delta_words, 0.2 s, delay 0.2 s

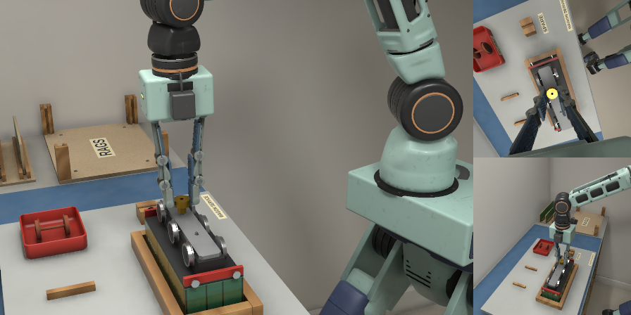R -85 412 893, 1 100 1, 96 -1 29, 25. Base. Camera 568, 0 37 93, 100 0 0

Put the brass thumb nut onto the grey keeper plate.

R left 1 cw 50 close 4 B500500500
